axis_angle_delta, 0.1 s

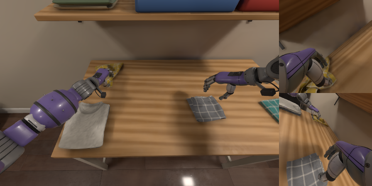R 486 -342 902, 1 1 -100, 70 71 2, 54, tips 15 12 124, 21 82 125, 4 82 125, -12 82 121. L 644 176 830, 48 -13 -87, -83 24 -50, 41, tips 14 -18 124, 21 -74 125, 4 -74 125, -12 -75 122. Base. Head 0 52. Camera 158 0 1316, 62 0 -78, 0 -100 0

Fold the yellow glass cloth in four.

right position: 0.0 0.0 0.0; gripper: 5.4; thumb: 0.0 -0.1 0.0; index: 0.0 0.1 0.0; middle: 0.0 0.0 -0.1; ring: 0.0 -0.1 0.1
left position: -0.4 -1.2 -0.1; rotation: 0.00 0.00 -1.00 1.0; gripper: 4.3; thumb: 0.2 0.2 0.0
base: 0.0 0.0 0.0
